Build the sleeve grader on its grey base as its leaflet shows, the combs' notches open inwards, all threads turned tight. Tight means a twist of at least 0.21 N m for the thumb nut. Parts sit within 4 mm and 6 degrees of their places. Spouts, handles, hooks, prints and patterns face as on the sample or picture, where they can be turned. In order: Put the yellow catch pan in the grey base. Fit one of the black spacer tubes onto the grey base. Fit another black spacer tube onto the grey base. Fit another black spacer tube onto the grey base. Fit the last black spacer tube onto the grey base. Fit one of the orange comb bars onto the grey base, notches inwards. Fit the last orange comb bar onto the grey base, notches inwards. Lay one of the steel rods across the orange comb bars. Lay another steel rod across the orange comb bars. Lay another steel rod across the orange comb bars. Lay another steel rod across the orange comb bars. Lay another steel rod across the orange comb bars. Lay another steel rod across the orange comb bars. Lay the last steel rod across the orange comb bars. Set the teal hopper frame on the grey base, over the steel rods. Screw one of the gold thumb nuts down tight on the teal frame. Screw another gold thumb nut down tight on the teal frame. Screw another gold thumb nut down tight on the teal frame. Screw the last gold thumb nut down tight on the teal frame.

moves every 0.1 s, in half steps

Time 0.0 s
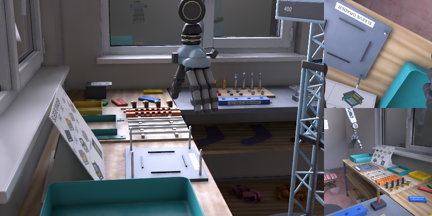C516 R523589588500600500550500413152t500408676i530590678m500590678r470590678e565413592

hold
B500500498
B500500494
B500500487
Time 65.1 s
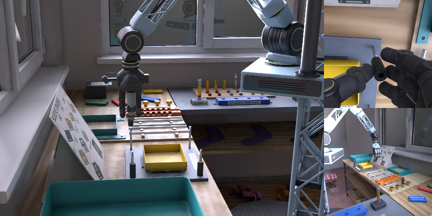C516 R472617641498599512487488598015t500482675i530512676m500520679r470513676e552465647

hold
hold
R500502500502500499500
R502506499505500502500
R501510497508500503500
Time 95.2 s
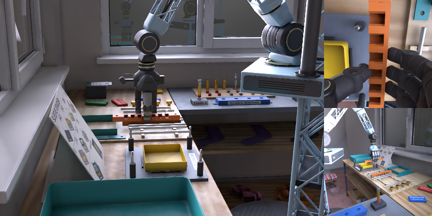C516 R486622651499600504489496599020t500478675i530520678m500521677r470521678e551458665

hold
hold
R501498502
hold
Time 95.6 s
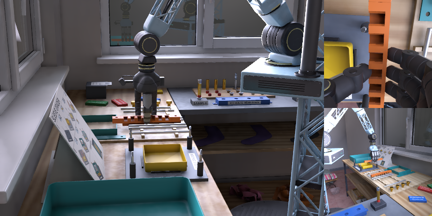C516 R486622649499600504490496599020t500478675i530520678m500521677r470521678e551458664

R502498499
R514498497499502498500
R529500491497502499500
R549502482493504499500
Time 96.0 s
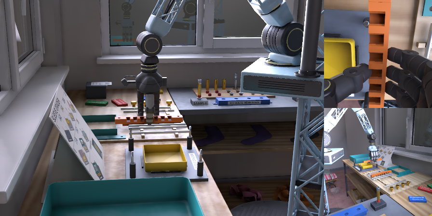C516 R489623648499600502490498600020t500478675i530520678m500521677r470521678e552458664

R565504478491504499500
R557508481493502499500i500493497m500495499
R539510489
R517508493497500499500
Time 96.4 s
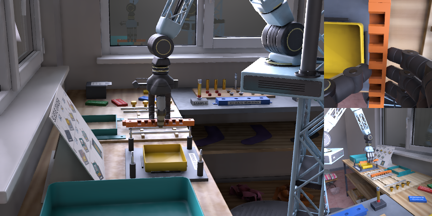C516 R499625645500600498492502600020t500478675i530520678m500521678r470521678e554455665

hold
hold
hold
hold
R501500502
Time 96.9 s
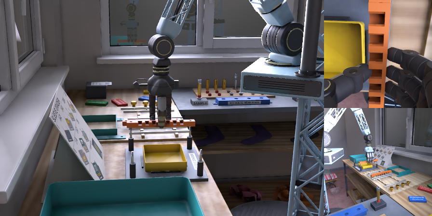C516 R500625644500600498492502600020t500478675i530520678m500521678r470521678e554455665

R499502503
R499504503
R498506501
R500508500
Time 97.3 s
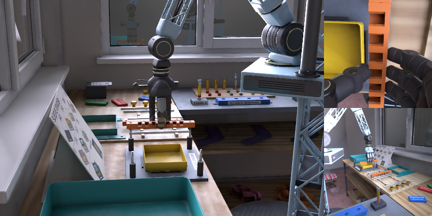C516 R499626645500600498492502600020t500478675i530520678m500521678r470521678e553456665

R500510500
R501510502
R501510502
R501510502
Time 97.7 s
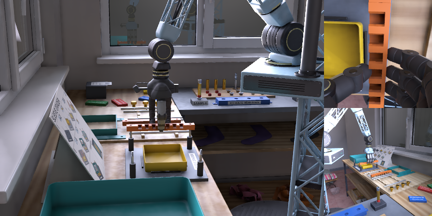C516 R499629645500600498492502600020t500478675i530520678m500521678r470521678e551458665

R500510500
R500510500
R501510502
R501510502
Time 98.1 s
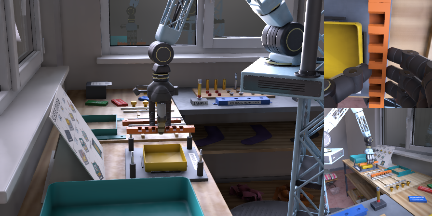C516 R499631645500600498492502600020t500478675i530520678m500521678r470521678e550459664

R501510502
R500512500
R500512500
R501510502
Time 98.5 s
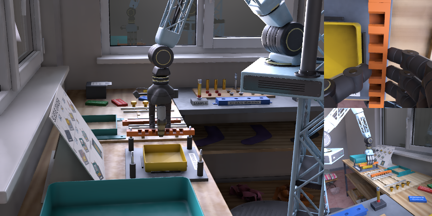C516 R499634645500600498492502600020t500478675i530520678m500521678r470521678e548461663

R501510502
R501510502
R500512500
R500510500
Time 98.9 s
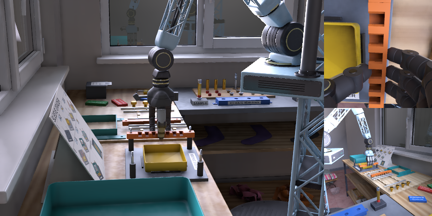C516 R499636645500600498492502600019t500478675i530520678m500521678r470521678e546462663

R501506502
R501498502
hold
hold
hold
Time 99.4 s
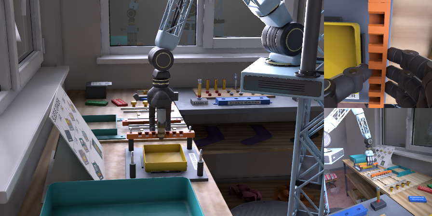C516 R499636645500600497492503600020t500477676i530520678m500521678r470521678e546462663

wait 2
R501500502t500507498i500496499m500497499r500495498
Rt500501500i500499500m500499500r500499500
Rt500499500i500501500m500501500r500501500
hold
R500500500502500499500t500500499i500501500m500502500r500501500
Rt500500499i500502500r500502500
Rt500497500i500504500m500504500r500504500
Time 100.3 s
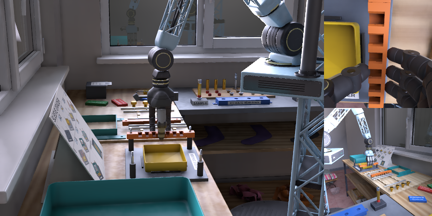C516 R499636645500600498492502600024t500475675i530522678m500523678r470523678e546463662

Rt500493500i500506500m500506500r500506500
Rt500492500i500506500
Rt500496500
hold
hold
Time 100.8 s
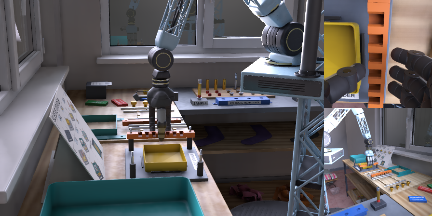C516 R499636645500600498492502600036t500469675i530528678m500528678r470528678e546463662

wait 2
R500496500
R500484500
R500472500
R501466502
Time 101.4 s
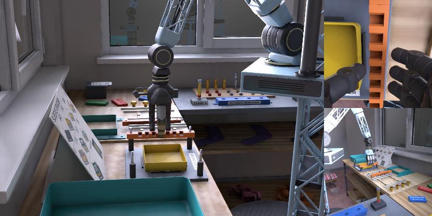C516 R499632645500600498492502600036t500469675i530528678m500528678r470528678e548461663

R501472502
hold
hold
hold
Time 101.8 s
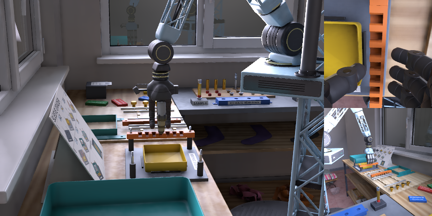C516 R499630645500600498492502600036t500469675i530528678m500528678r470528678e551459664

hold
hold
Rt500494503i500510503m500507502r500510503
Rt500476507i500529505m500525506r500532506
Rt500457506i500564498m500546504r500563497
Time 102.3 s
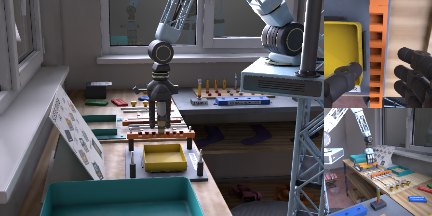C516 R499630645500600498492502600063t500457680i530546682m500543683r470548683e551459664

Rt500447498i500575484m500550498r500575483
Ri500559480m500539494r500556480
Rt500477495i500530484r500531484
Rt500488496i500516489r500515489
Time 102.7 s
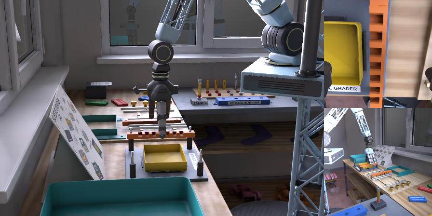C516 R499630645500600498492502600151t500413678i530613666m500588679r470613666e551459664

Rt500492497i500511491r500510492
Rt500497498m500499500r500508493
R495494509t500502499m500495500
R487488522501500502500t500507500m500492500r500503498
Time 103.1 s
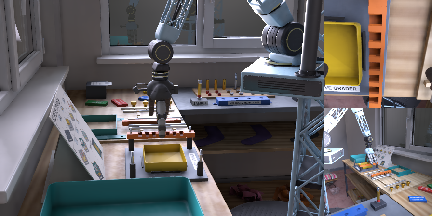C516 R499630645500600498492502600152t500409676i530624657m500588678r470623657e551458664

R474488547500500504500t500510500m500490500
R462492571501498508500t500511500m500490500
R451496591502498510500t500510500m500490500
R447498597502496510500t500508500m500490500
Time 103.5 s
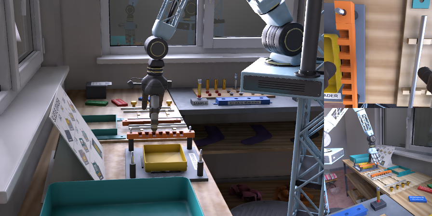C516 R490628661495600499491500600128t500422676i530624657m500574678r470625657e549457671

R444500601502496510500t500506499m500489499
R444502601505498511500t500506499m500489499
R445500598505498511500t500507500m500489500
R445500598503498512500t500508500m500489501
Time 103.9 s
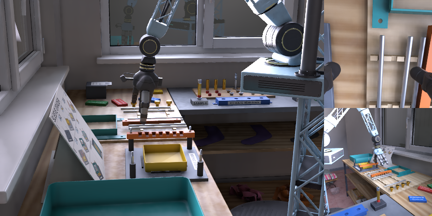C516 R479628681488599501488498599108t500429676i530624657m500560678r470625657e545458681

R444502601502498510500t500508500m500489501
R445504600502498510500t500509500m500488500
R447512593503498512500t500509500m500489500
R453526586502498510500t500509500m500489500
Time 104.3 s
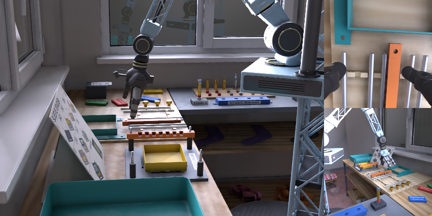C516 R468630701481598502487496599085t500439676i530624657m500547678r470625657e540461694

R466536561503498507500t500509500m500489500
R483536533t500509500m500488500
R495524509t500509500m500488500
Rt500510500m500494500
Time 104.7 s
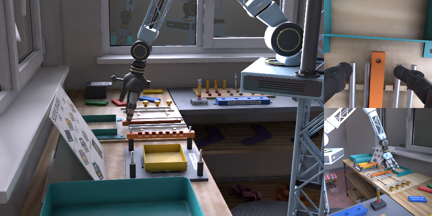C516 R464636707479598503486494599062t500449676i530624657m500533678r470625657e534466700

Rt500511500m500495500
Rt500512500m500497500
Rt500512500
Rt500512500
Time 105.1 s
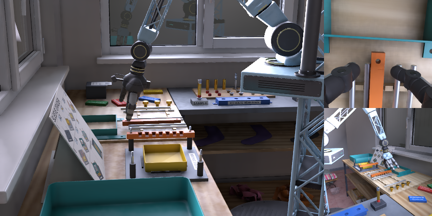C516 R464636707479598503487494599045t500461676i530624657m500530678r470625657e534467700

Rt500503499i500499501m500494498r500499501
Rt500501500i500501500m500500499r500500501
Rt500503500m500501500
Rt500505499i500499501m500497499r500499501
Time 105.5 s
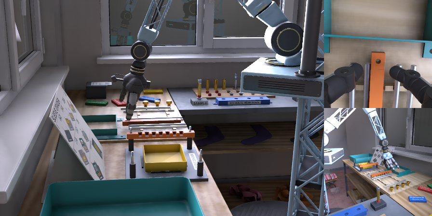C516 R464636707479598503487494599040t500465676i530625656m500529678r470624657e534467700

Rt500509498i500494505m500488497r500496504
Rt500502500i500499500m500501501r500501499
Ri500502498
Rm500508502
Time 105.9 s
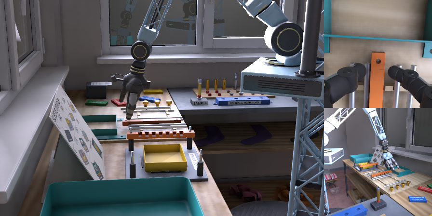C516 R464636707479598503487494599035t500469676i530624657m500527678r470624658e534467700

Rt500497500m500505500
Rt500496500m500505500
hold
hold
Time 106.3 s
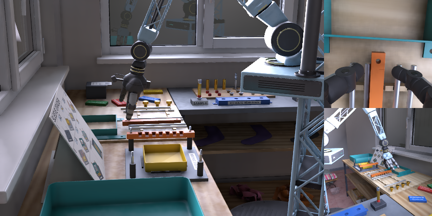C516 R464636707479598503487494599043t500466676i530625656m500532678r470625657e534467700

R498504501499500503500
R494512502500502506500
R490524502505502511500
R486536502506504515500
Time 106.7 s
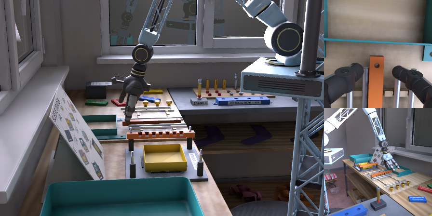C516 R462639707474596504488492599044t500465676i530625656m500533678r470625657e532468699

R487544499505504513500
R493542503
R497528499502500504500
R502514499
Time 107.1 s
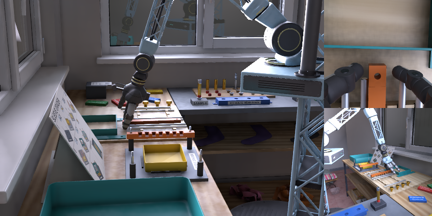C516 R461646707469595507490490599044t500465676i530625656m500533678r470625657e527474696

hold
R500500500
hold
Rt500501500m500499500
Rt500505500m500495500
Rt500508500m500492500
